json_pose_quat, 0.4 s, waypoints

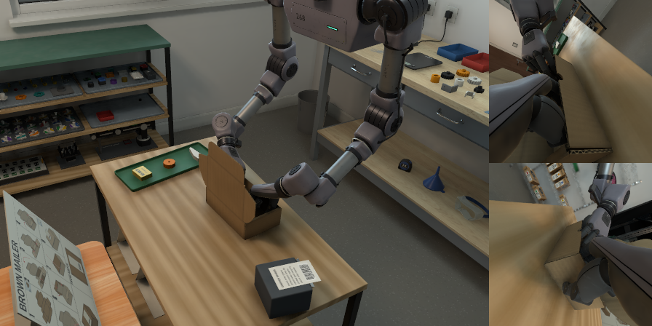R 294 -114 807, 50 18 -85, 0 98 20, 11, tips 15 37 122, 22 65 124, 5 61 123, -12 43 55, -28 40 51. L 296 39 798, 34 -6 -94, 1 100 -7, 31, tips 14 -28 122, 23 -74 124, 5 -76 125, -11 -41 65, -27 -38 59. Base. Camera 1105 877 1742, -56 -63 -54, -77 64 4
{"right": {"position": [0.294, -0.114, 0.807], "rotation": [0.258, 0.025, 0.961, 0.100], "gripper": 0.011, "thumb": [0.015, 0.037, 0.122], "index": [0.022, 0.065, 0.124], "middle": [0.005, 0.061, 0.123], "ring": [-0.012, 0.043, 0.055], "little": [-0.028, 0.040, 0.051]}, "left": {"position": [0.296, 0.039, 0.798], "rotation": [0.172, -0.003, 0.985, -0.033], "gripper": 0.031, "thumb": [0.014, -0.028, 0.122], "index": [0.023, -0.074, 0.124], "middle": [0.005, -0.076, 0.125], "ring": [-0.011, -0.041, 0.065], "little": [-0.027, -0.038, 0.059]}, "base": [0.000, 0.000, 0.000]}

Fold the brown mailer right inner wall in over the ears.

{"right": {"position": [0.294, -0.111, 0.807], "rotation": [0.259, 0.026, 0.960, 0.100], "gripper": 0.007, "thumb": [0.016, 0.040, 0.122], "index": [0.022, 0.064, 0.124], "middle": [0.005, 0.060, 0.124]}, "left": {"position": [0.297, 0.041, 0.798], "gripper": 0.042, "thumb": [0.015, -0.018, 0.124], "index": [0.023, -0.076, 0.125], "middle": [0.005, -0.075, 0.125]}}
